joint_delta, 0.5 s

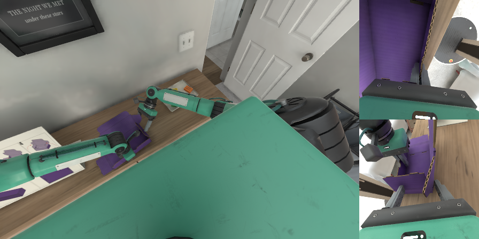R joints 32 22 -48 78 87 -79 -72, 520 -30 75, -32 70 -64, 94 29 -15, 77. L joints 66 27 -115 105 58 -63 9, 413 92 15, -1 0 -100, -99 -15 1, 3. Torso joints 883. Base. Camera 109 -35 767, 41 -26 -87, -53 -85 0

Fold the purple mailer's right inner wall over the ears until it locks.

R417526525601415640691507 L494498497490496507497497 T499 B500500500
